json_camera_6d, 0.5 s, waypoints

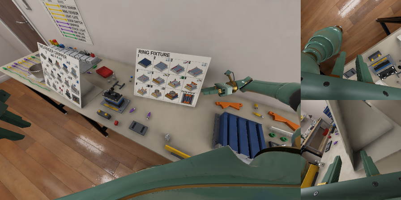R 332 -51 615, -94 17 28, 21 -37 91, 44. L -343 79 262, 0 61 79, -22 -77 60, 24. Base. Camera 553, 0 -61 -80
{"right": {"position": [0.332, -0.051, 0.615], "rotation": [-0.256, -0.914, -0.314, 0.207, -0.369, 0.906], "gripper": 0.044}, "left": {"position": [-0.343, 0.079, 0.262], "rotation": [-0.976, 0.175, -0.131, -0.218, -0.771, 0.599], "gripper": 0.024}, "base": [0.000, 0.000, 0.000]}

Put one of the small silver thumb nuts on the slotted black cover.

{"right": {"position": [0.312, -0.047, 0.617], "rotation": [-0.258, -0.914, -0.313, 0.207, -0.368, 0.906], "gripper": 0.032}, "left": {"position": [-0.343, 0.079, 0.262], "rotation": [-0.976, 0.175, -0.131, -0.218, -0.770, 0.599], "gripper": 0.024}, "base": [0.000, 0.000, 0.000]}
